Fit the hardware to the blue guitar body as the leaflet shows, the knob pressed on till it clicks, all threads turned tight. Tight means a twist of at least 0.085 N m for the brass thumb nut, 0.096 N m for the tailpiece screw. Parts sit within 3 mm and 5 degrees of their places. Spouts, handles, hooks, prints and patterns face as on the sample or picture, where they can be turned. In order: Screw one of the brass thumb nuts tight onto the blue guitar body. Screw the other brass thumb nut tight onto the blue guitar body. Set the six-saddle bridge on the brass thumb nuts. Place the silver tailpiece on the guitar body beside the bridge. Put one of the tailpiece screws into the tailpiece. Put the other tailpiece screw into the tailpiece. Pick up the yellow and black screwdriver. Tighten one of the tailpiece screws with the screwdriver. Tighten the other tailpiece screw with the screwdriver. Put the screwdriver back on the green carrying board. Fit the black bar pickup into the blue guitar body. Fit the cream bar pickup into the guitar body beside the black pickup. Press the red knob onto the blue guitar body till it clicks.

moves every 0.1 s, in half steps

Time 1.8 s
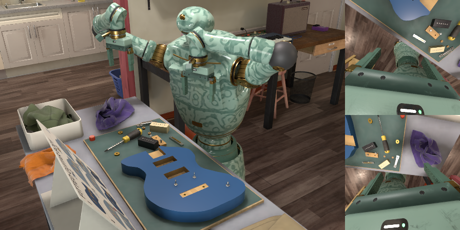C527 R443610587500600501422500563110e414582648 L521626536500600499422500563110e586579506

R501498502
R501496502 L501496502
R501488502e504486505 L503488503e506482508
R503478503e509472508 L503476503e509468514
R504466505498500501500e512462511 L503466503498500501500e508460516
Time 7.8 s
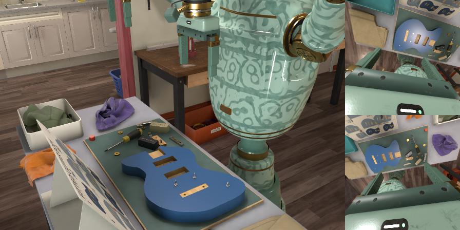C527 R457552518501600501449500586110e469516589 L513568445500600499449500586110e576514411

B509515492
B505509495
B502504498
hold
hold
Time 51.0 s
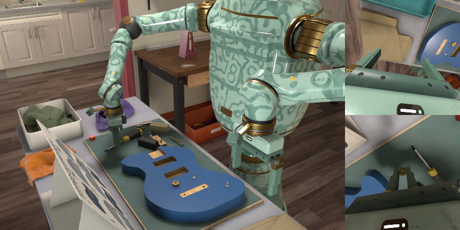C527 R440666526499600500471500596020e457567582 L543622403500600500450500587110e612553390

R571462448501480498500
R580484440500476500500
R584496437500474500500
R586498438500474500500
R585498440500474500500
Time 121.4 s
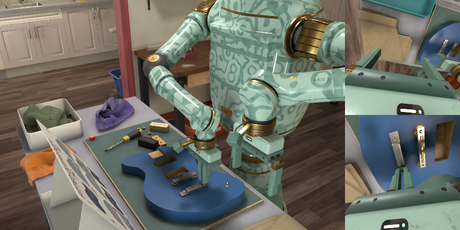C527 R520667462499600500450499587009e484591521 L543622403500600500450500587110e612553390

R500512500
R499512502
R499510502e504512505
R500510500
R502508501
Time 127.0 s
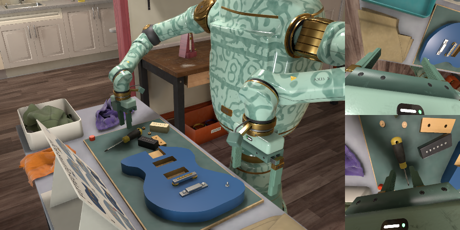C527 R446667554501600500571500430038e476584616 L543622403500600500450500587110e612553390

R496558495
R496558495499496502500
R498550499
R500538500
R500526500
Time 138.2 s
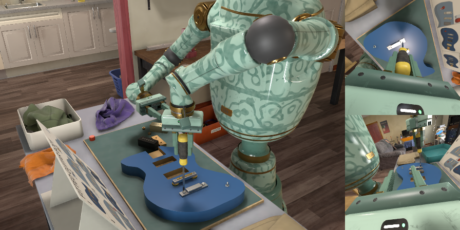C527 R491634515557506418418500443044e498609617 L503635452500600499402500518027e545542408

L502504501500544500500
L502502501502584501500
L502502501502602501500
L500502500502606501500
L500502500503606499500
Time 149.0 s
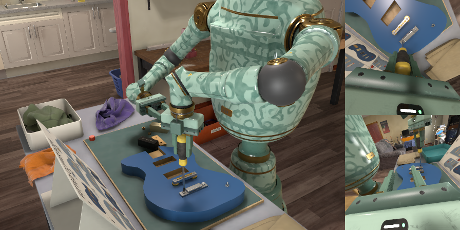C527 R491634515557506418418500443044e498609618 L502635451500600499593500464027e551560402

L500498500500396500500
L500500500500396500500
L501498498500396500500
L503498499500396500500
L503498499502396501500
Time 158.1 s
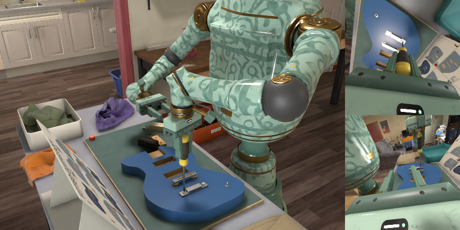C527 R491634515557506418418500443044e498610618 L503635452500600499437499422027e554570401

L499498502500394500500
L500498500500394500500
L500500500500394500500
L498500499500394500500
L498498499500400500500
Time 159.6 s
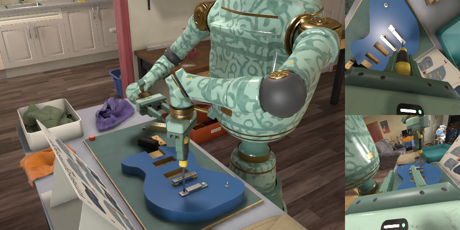C527 R491634515557506418418500443044e499609618 L503636452500600499450499413027e552568402

L503504499500606500500
L501504498500600500500
L501504498500562500500
L501504498500522500500
hold
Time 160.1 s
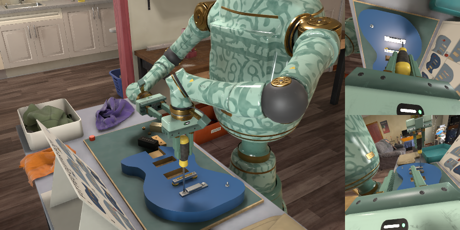C527 R491634515557506418418500443044e499609618 L503636452500600499411500454027e554571402

hold
L501498498499504502500
L501492498499498502500
L500492500500458500500
L500496500500416500500
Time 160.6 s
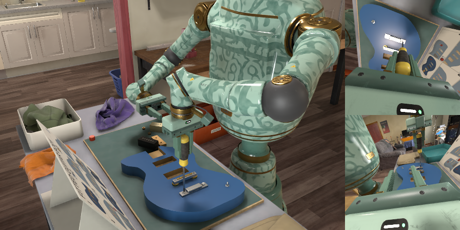C527 R491634514557506418418500443044e498609617 L503635451500600499423499436027e554570401

L499498502500398500500
L499498502500394500500
L500498500500392500500
L500498500500392500500e492474502
L500498500500394500500
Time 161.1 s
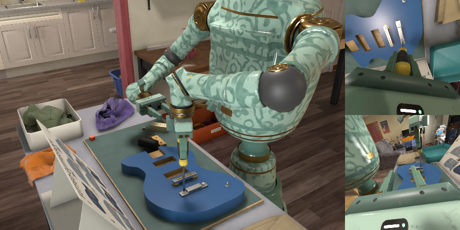C527 R491634514557506418418500443044e498609617 L503635452499600499514499401027e552564402

L500500500500402500500
L500502500500438500500
L500504500
L500506500
L500506500502508501500
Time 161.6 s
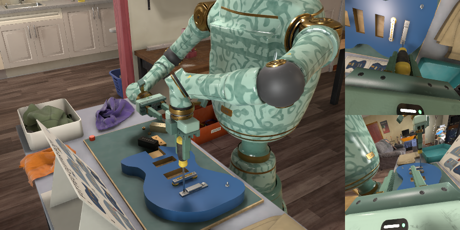C527 R491634515557506418418500443044e498609618 L502636451500600498549499413027e551562402

L502504501502546501500
L502504501500586500500
L502504501500604500500
L502504501500602500500
L500500500500464500500
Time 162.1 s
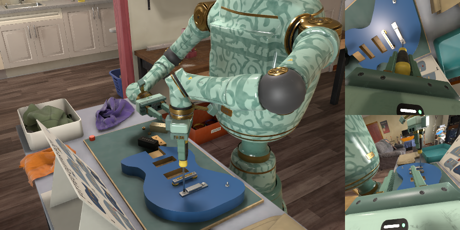C527 R491634515557506418418500443044e498609618 L503636452500600498486498401027e552566402

hold
hold
hold
hold
L502500501500512500500
L502502501500522500500
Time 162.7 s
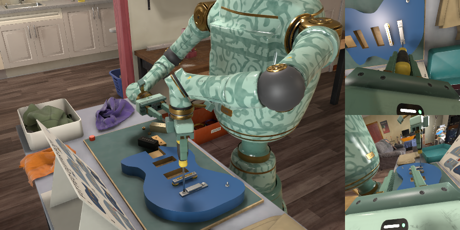C527 R491634515557506418418500443044e498609618 L502636452500600498511498401027e551565402

L501502498500526500500
L501504498500524500500
L500504500500514500500
L500504500500506500500
hold
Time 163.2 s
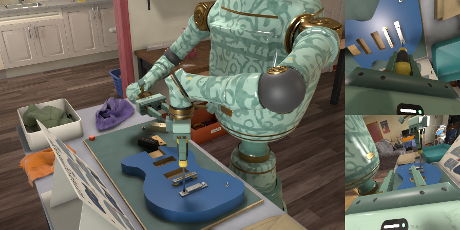C527 R491634515557506418418500443044e498609618 L502636452500600499496499400027e552566402

hold
L503482499
L503462499500496500500
L505462503500466500500
L512484507498430499500
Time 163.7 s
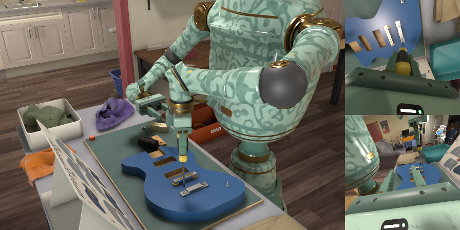C527 R491634514557506418418500443044e498609618 L503631452500600499507499400027e552562401

L515498506500408500500
L513500505500400500500
L515500506501398498500
L516498509501396498500
L514498508500396500500
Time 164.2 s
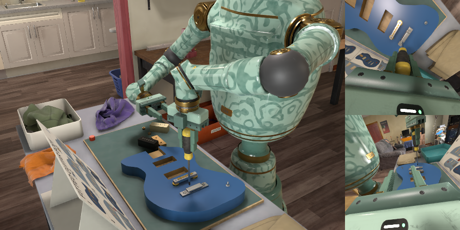C527 R491634515557506418418500443044e498609618 L507631454500600499585500447027e552556401

L514498508500396500500
L514500508501396498500
L516500509501396498500
L517498507499396497500
L515498506498398499500
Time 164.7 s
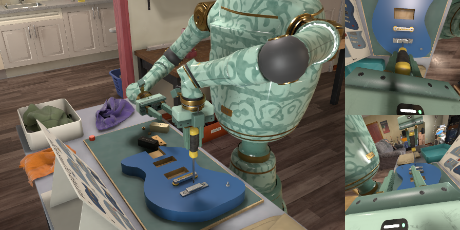C527 R491634515557506418418500443044e498610618 L511631456500600499590500543027e551549403

L514500508500396500500
L514500508500396500500
L515498506501396498500
L515498506501396498500
L514498508500396500500
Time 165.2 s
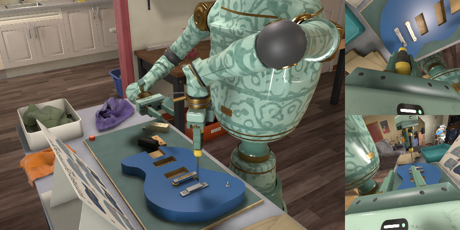C527 R491634515557506418418500443044e498609618 L514631458500600500513501599027e550543405

L516500509500396500500
L515500506500398500500
L515500506500400500500
L512502507500410500500
L510502506500428500500
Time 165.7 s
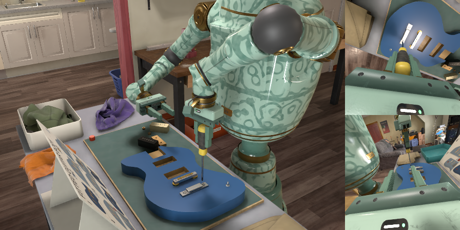C527 R491634515557506418418500443044e498609618 L518632460499600499427500569027e548536408

L508502502500452500500
L503504502500474500500
L502502501500490500500
hold
L500500500500500500500
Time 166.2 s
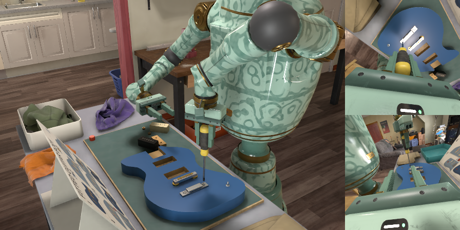C527 R491634515557506418418500443044e498609618 L519632460499600499413500549027e547535409

hold
hold
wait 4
L502502501500502500500
L502504501500504500500
L502506501
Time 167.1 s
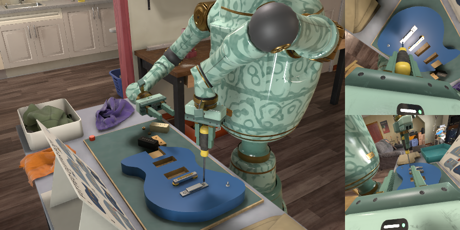C527 R491634515557506418418500443044e498609618 L519633460499600499414500551027e547536409

L502508501
L502510501
L500508500500508500500
L500504500500544500500
L499502497500582500500
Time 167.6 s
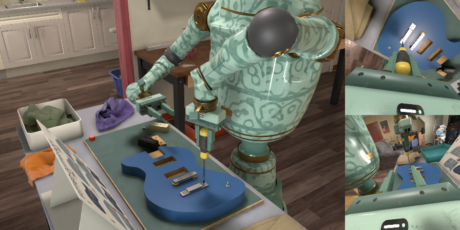C527 R491634515557506418418500443044e498609618 L519635461499600499428500569027e546538409

L499500497500600500500
L498500499497602501500
L500500500497604501500
L498500499499604502500
L498500499499602502500
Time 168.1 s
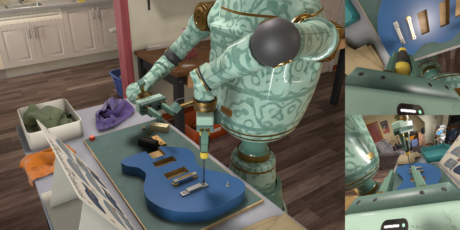C527 R491634515557506418418500443044e498609618 L519635460499600499518501598027e548543406

L498500499499602502500
L497500501499604502500
L497500501499604502500
L497498501499602502500
L499498502501602503500
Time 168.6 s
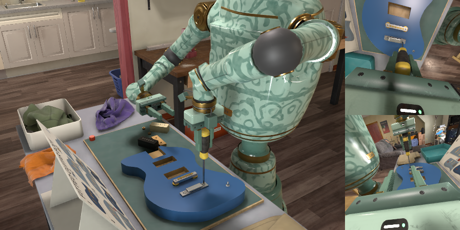C527 R491634515557506418418500443044e498609618 L518635460500600499592501539027e549547405

L499498502501604503500
L498500503501604503500
L500500504502602501500
L501500503502602501500
L501500503502604501500
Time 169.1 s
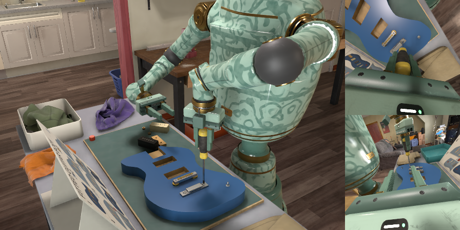C527 R491634515557506418418500443044e498609618 L518636461499600498583499444027e549551403

L501498503502604501500
L502498504502602501500
L502498504502602501500
L503500502502604501500
L503500502502604501500
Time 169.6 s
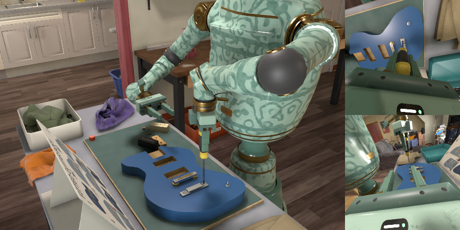C527 R491634515557506418418500443044e498609618 L519636461499600498498498400027e551556402

L502500501500602500500
L502500501500602500500
L503500499501604498500
L503500499500604500500
L503500499500602500500
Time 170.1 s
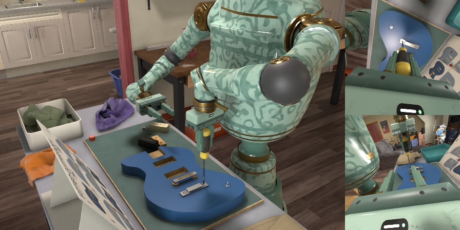C527 R491634515557506418418500443044e498609618 L519636461499600499416498446027e553560401

L501500498500596500500
L500498500500560500500
hold
hold
L502498501500500500500
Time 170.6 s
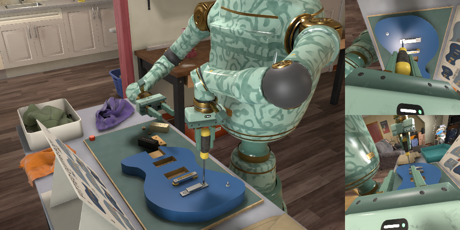C527 R491634515557506418418500443044e498609618 L519636461499600499402499480027e554562400

hold
L500494500500502500500
L500490500500496500500
L500492500500458500500
L502496501500418500500
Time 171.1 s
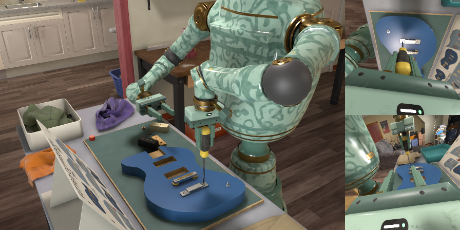C527 R491634515557506418418500443044e498609618 L519634461499600499409498459027e554561400

L499498502501400498500
L499500502501398498500
L499500502500396500500
L500498500500396500500
L500498500500396500500
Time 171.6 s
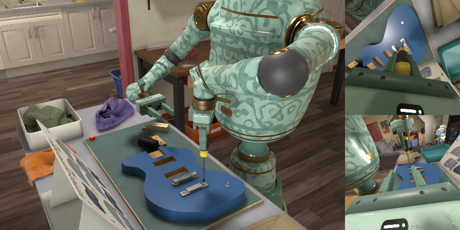C527 R491634515557506418418500443044e498609618 L519634461499600499484499401027e552556401

L500500500500396500500
L499498502500396500500
L498498499500398500500
L498498499500398500500
L501498498500396500500
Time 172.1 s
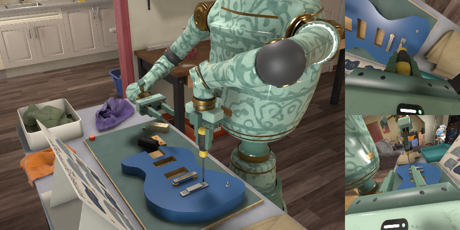C527 R491634515557506418418500443044e498609618 L518634461499600499574500433027e550552403

L501500498501396498500
L501500498501396498500
L500498500500396500500
L500498500500396500500
L501498498500398500500
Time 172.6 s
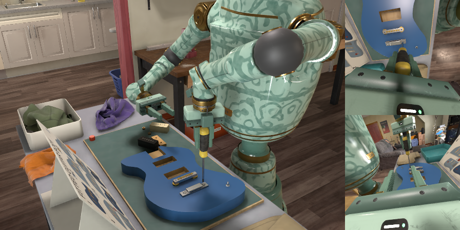C527 R491634515557506418418500443044e498609618 L518634461499600499597501526027e549547404

L501498498500396500500
L503500499500396500500
L503500499501396498500
L503498499503396499500
L503498499500396500500
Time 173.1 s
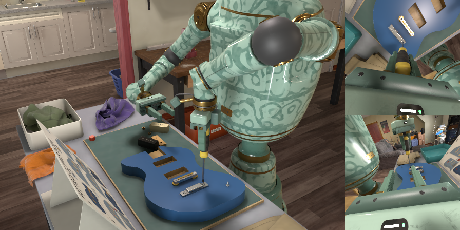C527 R491634515557506418418500443044e498609618 L518634460499600499530501595027e548542406

L503498499500398500500
L502500501500404500500
L502502501500440500500
L502504501
L501506498500498500500
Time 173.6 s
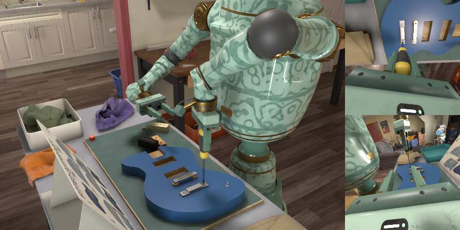C527 R491634515557506418418500443044e498609618 L519635460499600499475501597027e547539408

L500506500500508500500
L500504500500544500500
L498500499499584502500
L498500499499600502500
L498500499499602502500
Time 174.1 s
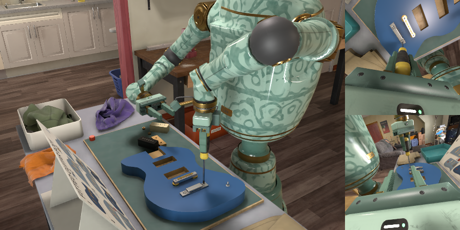C527 R491634515557506418418500443044e498609618 L519636460500600499537501593027e547542407

L497500501499602502500
L497500501499604502500
L497500501499604502500
L499500502501604503500
L499500502501602503500
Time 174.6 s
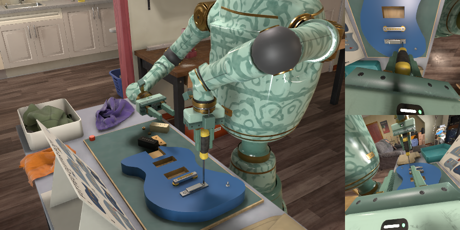C527 R491634515557506418418500443044e498609618 L518636460500600499598501520027e548546405

L499500502501602503500
L498500503502604501500
L500500504502604501500
L501500503501602503500
L501500503502602501500
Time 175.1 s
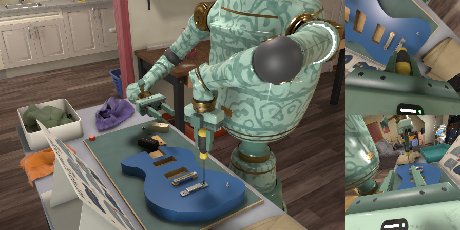C527 R491634515557506418418500443044e498609618 L518636461499600498571499429027e549550404

L501500503502604501500
L502500504502604501500
L503500502502602501500
L502500501502602501500
L502500501502604501500
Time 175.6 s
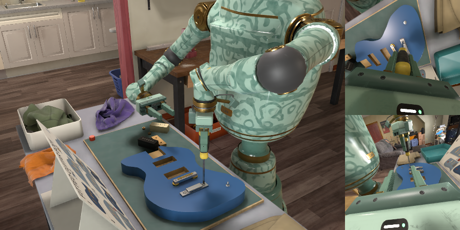C527 R491634515557506418418500443044e498609618 L519636461499600498479498402027e551555402

L502500501500604500500
L502500501500604500500
L503500499500602500500
L503500499500604500500
L503500499500596500500
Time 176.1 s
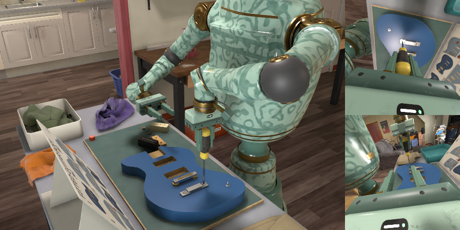C527 R491634515557506418418500443044e498609618 L519636461499600499407498464027e552559401

L501500498500558500500
L500500500500520500500
hold
hold
L500494500500502500500
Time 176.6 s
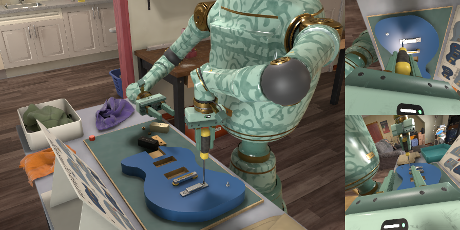C527 R491634515557506418418500443044e498609618 L519636461499600499402499480027e553561401

L501490498500496500500
L500492500500458500500
L501496503500418500500
L501498503500400500500
L500500500500396500500
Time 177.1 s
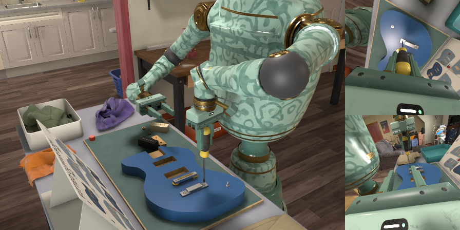C527 R491634515557506418418500443044e498609618 L519635461499600499431498427027e552557401

L500500500500396500500
L499498502500396500500
L499498502502396501500
L498498499502398501500
L498498499501398498500
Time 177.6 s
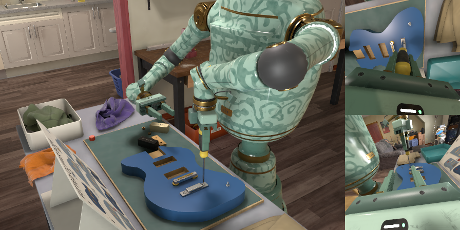C527 R491634515557506418418500443044e498609618 L518635461499600499523500403027e551553402

L500500500501396498500
L500500500500396500500
L501498498500396500500
L501498498500396500500
L500498500501396498500
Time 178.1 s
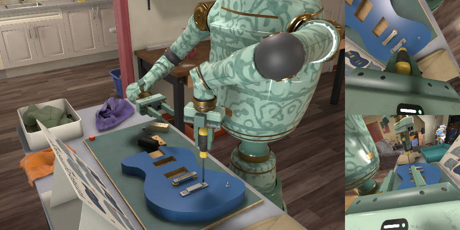C527 R491634515557506418418500443044e498609618 L518635461499600499594501467027e550549404

L501498498501398498500
L501500498500396500500
L501500498500396500500
L501498498501396498500
L501498498501396498500
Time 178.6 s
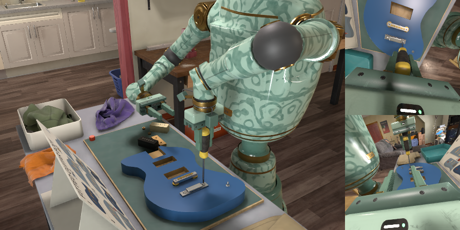C527 R491634515557506418418500443044e498609618 L518635460499600499579501562027e548544405

L502498501500398500500
L503500499500398500500
L503498499500396500500
L503498499500396500500
L502500501500404500500
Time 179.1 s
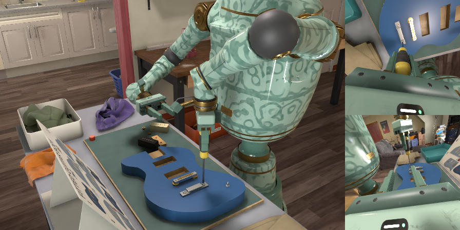C527 R491634515557506418418500443044e498609618 L519635460499600499492501600027e547539408

L502502501500440500500
L502504501500480500500
L500506500
L500508500500508500500
L500508500500544500500
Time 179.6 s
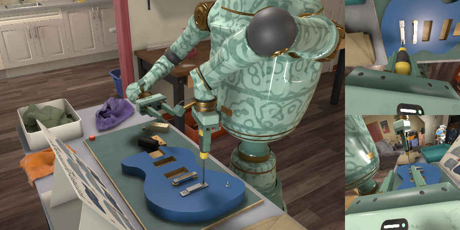C527 R491634515557506418418500443044e498609617 L519635460499600498482502598027e546538409

L500508500502584501500
L498508499502602501500
L500508500500606500500
L500508500500606500500
L500508500500604500500
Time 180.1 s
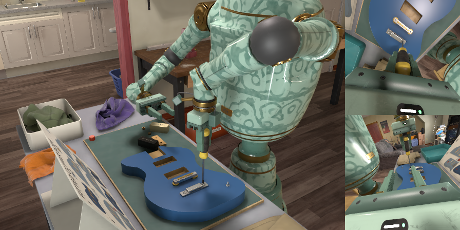C527 R491634515557506418418500443044e499610618 L518635460499600499569502572027e547542407

L500508500500604500500
L500508500500606500500
L500508500500606500500
L502508501500606500500
L502508501500606500500
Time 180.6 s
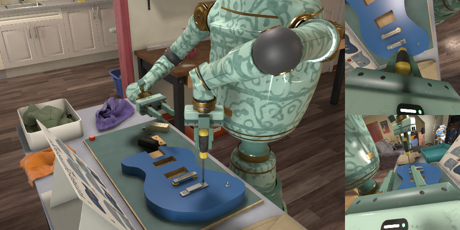C527 R491634515557506418418500443044e498609618 L518635461499600499598501481027e549546405

L502508501500606500500
L502508501500604500500
L502508501499604502500
L503508499499606502500
L501508498500606500500
